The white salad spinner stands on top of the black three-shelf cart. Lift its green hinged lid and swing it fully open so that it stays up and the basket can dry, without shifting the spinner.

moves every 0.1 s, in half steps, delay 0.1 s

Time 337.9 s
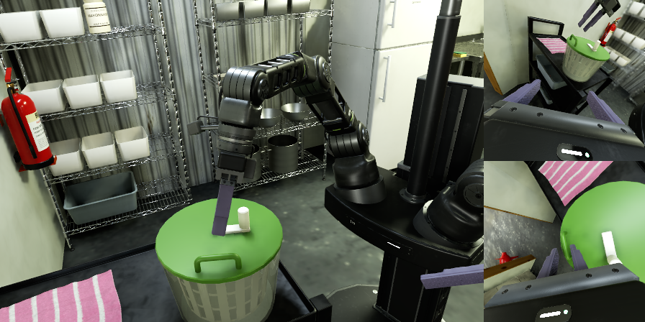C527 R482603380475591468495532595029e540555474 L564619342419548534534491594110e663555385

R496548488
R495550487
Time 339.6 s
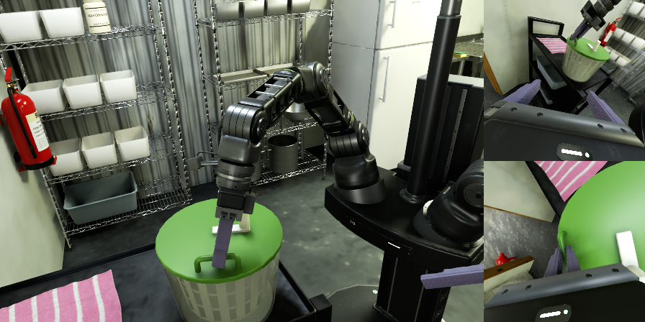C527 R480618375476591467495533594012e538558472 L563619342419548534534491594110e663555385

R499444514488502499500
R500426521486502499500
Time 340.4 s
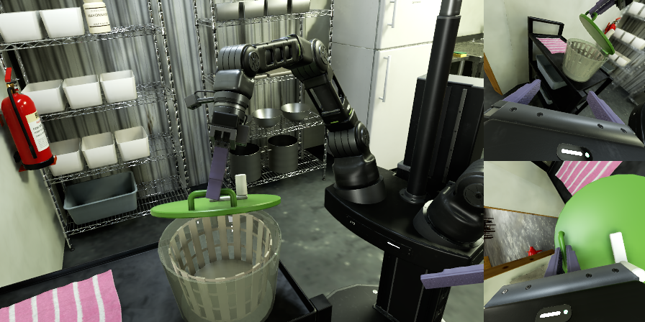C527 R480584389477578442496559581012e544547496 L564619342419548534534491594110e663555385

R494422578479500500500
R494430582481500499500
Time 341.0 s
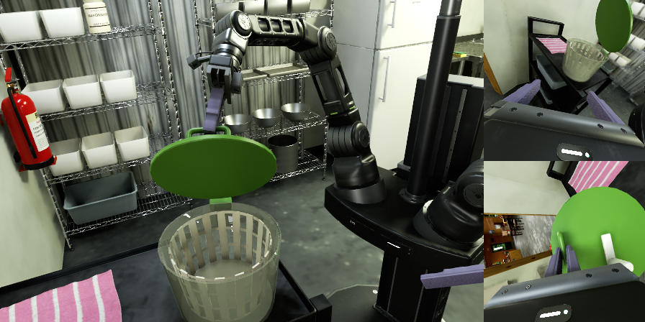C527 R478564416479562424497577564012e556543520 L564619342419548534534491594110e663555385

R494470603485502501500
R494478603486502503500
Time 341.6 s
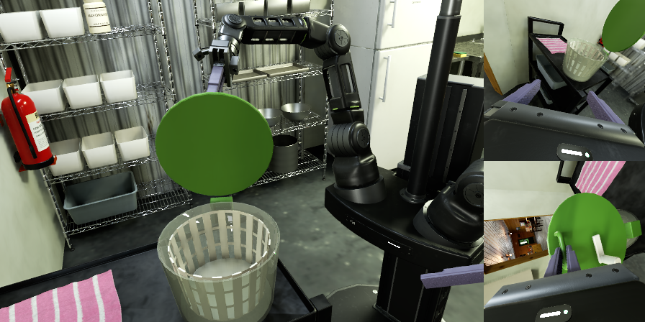C527 R477559448481545413499589546012e569544534 L564619343419548534534491594110e663555385

R490512567494504506500
R491512550496504505500
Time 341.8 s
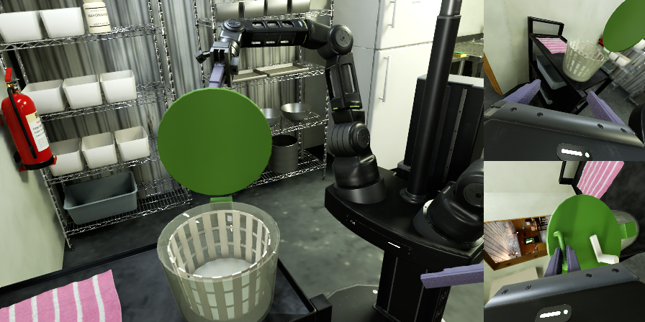C527 R477560455481541411499591542012e571545536 L564619343419548534534491594110e663555385

R491510534
R493508522500506504500
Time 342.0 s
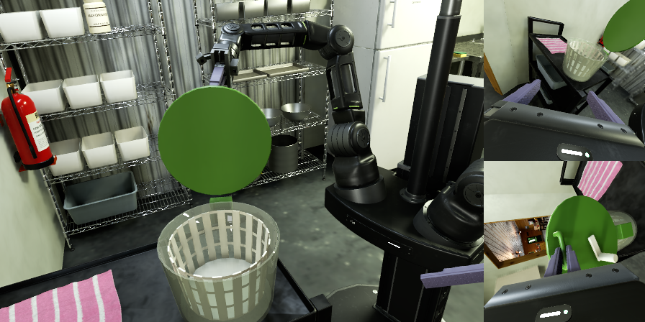C527 R477561459481539410499592540012e572545537 L564619343419548534534491594110e663555385

hold
R494504506
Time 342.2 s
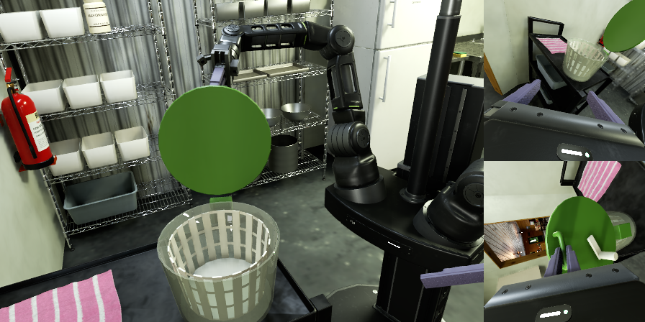C527 R477561460480538410499592539012e572545538 L564619343419548534534491594110e663555385

hold
hold
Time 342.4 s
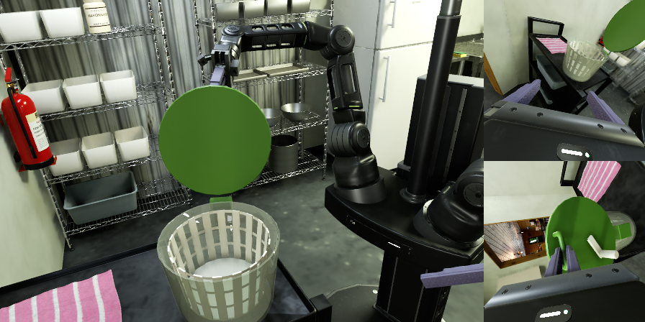C527 R477561461480538410499592539012e572545538 L564619343419548534534491594110e663555385

hold
hold
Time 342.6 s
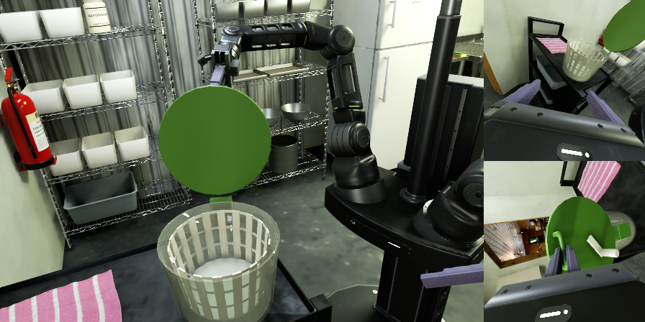C527 R477561461480538410499592539012e572545538 L564619343419548534534491594110e663555385

R494502501505504504510
R494502501505504504508
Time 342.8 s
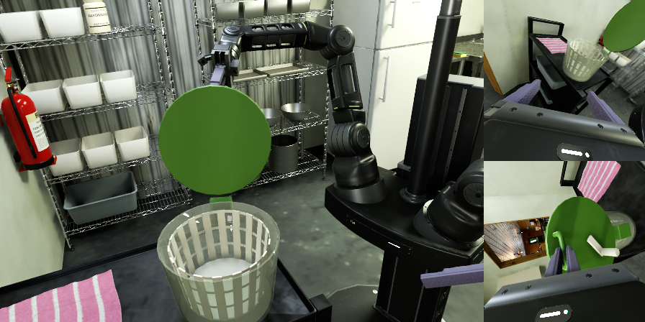C527 R477561461480539410499592540012e572545538 L564619343419548534534491594110e663555385

R495502503
R495500503
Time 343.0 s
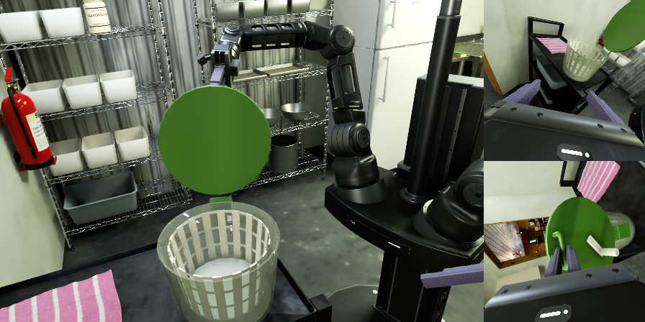C527 R476561461479539410499591540021e572545538 L564619343419548534534491594110e663555385

R498496508
R498492517
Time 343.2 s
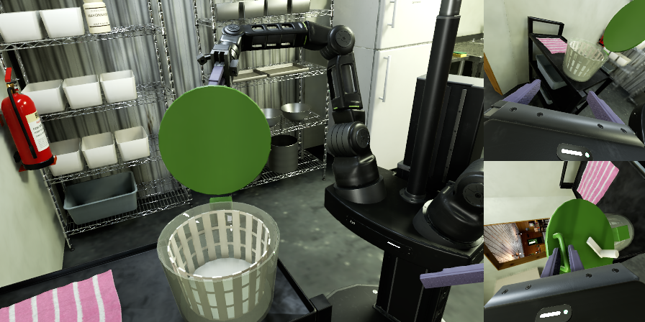C527 R476561461478540411498591541020e573545538 L563619343419548534534491594110e663555385

R496484534498502501500
R493476549495504503525
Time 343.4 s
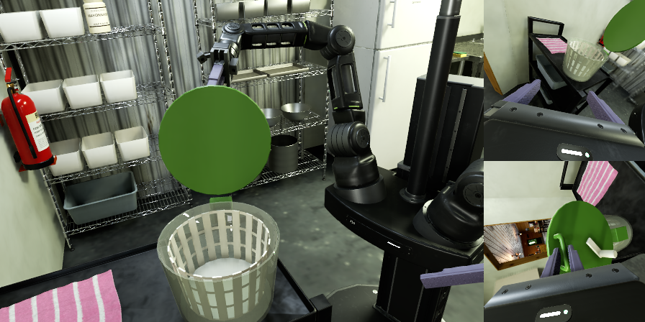C527 R475559465478539411498591541020e573545538 L564619343419548534534491594110e663555385

R489466567491510505500
R484462579488516507500
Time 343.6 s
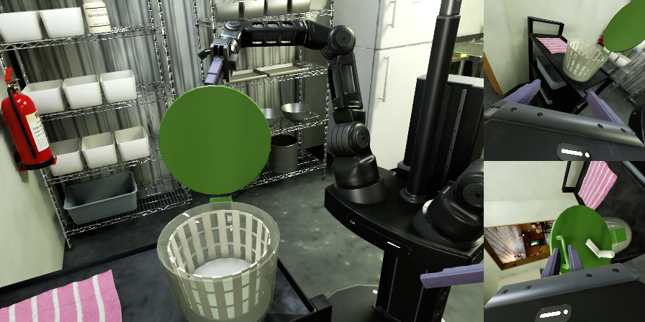C527 R474556472474536410498593538026e575546539 L563619343419548534534491594110e663555385

R487468564488516504500
R492478540490512503500
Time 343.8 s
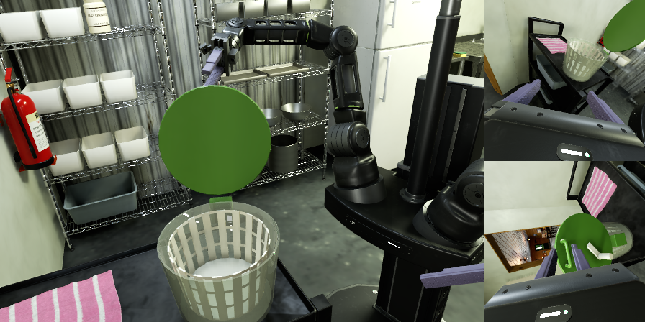C527 R472552480467531411498594533044e577547541 L564619343419548534534491594110e663555385

R496490518
R498496505
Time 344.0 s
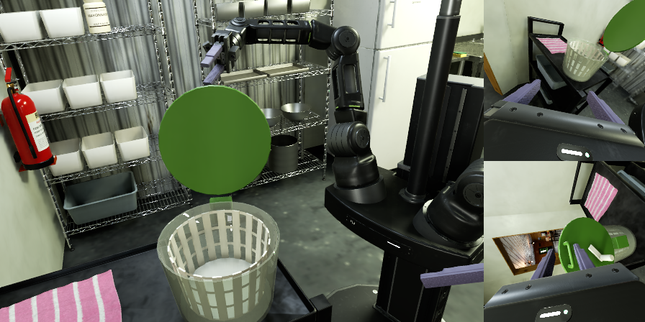C527 R472551482465529411498595531045e578547542 L564619343419548534534491594110e663555385

hold
hold
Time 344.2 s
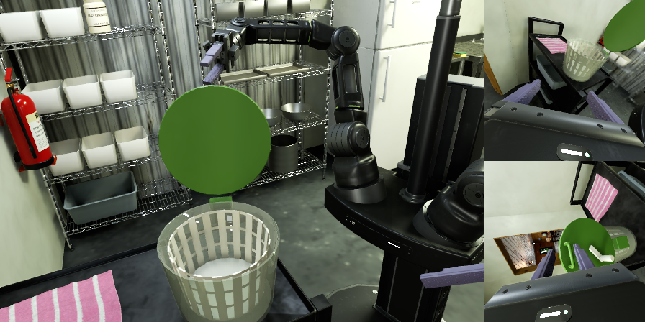C527 R471551482465529411498595531045e578547541 L564619343419548534534491594110e663555385

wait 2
R502500499
hold
R502500499
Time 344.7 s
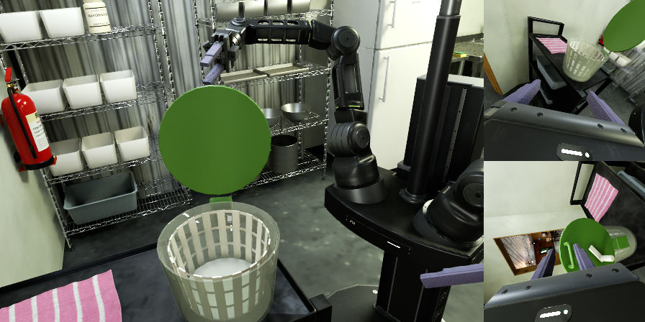C527 R472551482465529411498595531045e578547541 L564619343419548534534491594110e663555385

hold
hold
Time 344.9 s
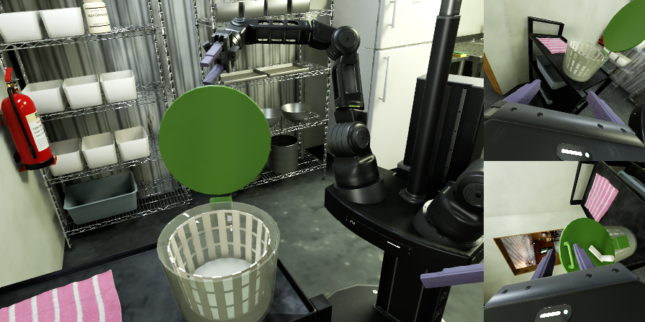C527 R472551482465529411498595531045e578547541 L564619343419548534534491594110e663555385

hold
hold
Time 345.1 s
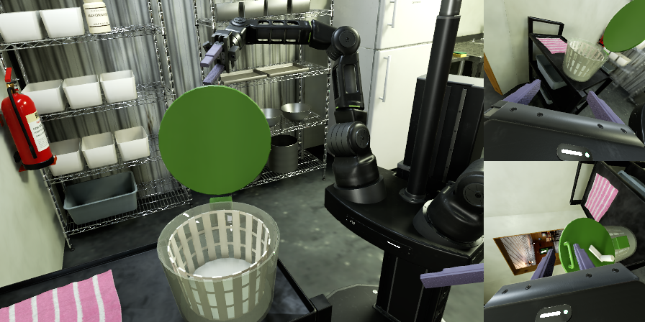C527 R472551482465529411498595531045e578547541 L564619343419548534534491594110e663555385

hold
hold
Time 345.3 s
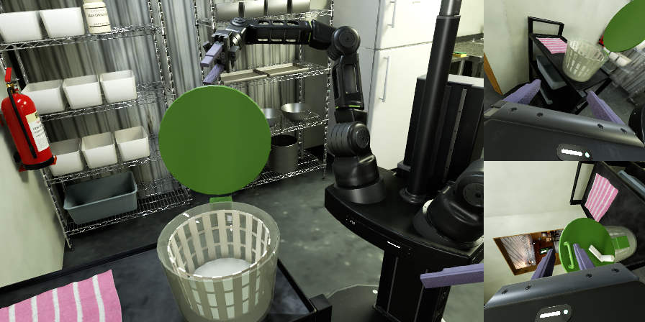C527 R472551482465529411498595531045e578547541 L564619343419548534534491594110e663555385

hold
hold
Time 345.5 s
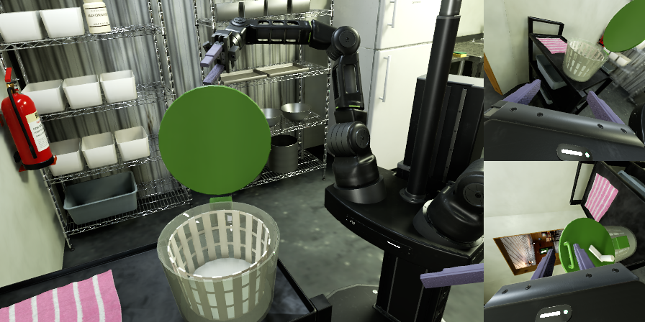C527 R472551482465529411498595531045e578547541 L564619343419548534534491594110e663555385

done
